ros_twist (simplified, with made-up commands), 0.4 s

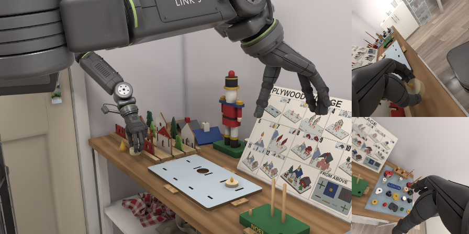R 500 -400 1117, 0 0 -100, 100 0 0, 81, tips 13 -10 103, 18 89 104, 3 90 105, -11 90 102, -24 88 86. L 308 312 820, 0 -1 -100, -35 94 0, 32, tips 13 -16 104, 20 -60 105, 5 -61 105, -8 -34 48, -18 -33 44. Base. Camera 203 -954 1280, 19 94 -27, 98 -21 -4

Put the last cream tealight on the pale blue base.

right_twist: {linear: {x: 0.000, y: 0.000, z: 0.000}, angular: {x: 0.00, y: 0.00, z: 0.00}}
right_gripper: {position: 0.081}
right_thumb: {thumb_x: 0.000, thumb_y: 0.000, thumb_z: 0.000}
right_index: {index_x: 0.000, index_y: 0.000, index_z: 0.000}
right_middle: {middle_x: 0.000, middle_y: 0.000, middle_z: 0.000}
right_ring: {ring_x: 0.000, ring_y: 0.000, ring_z: 0.000}
right_little: {little_x: 0.000, little_y: 0.000, little_z: 0.000}
left_twist: {linear: {x: -0.001, y: -0.001, z: 0.070}, angular: {x: 0.00, y: 0.00, z: 0.00}}
left_gripper: {position: 0.016}
left_thumb: {thumb_x: 0.000, thumb_y: -0.006, thumb_z: 0.000}
left_index: {index_x: -0.001, index_y: 0.003, index_z: 0.000}
left_middle: {middle_x: 0.000, middle_y: 0.000, middle_z: 0.000}
left_ring: {ring_x: -0.002, ring_y: -0.002, ring_z: -0.002}
left_little: {little_x: -0.001, little_y: -0.003, little_z: -0.002}
cmd_vel: {linear: {x: 0.000, y: 0.000}, angular: {z: 0.000}}
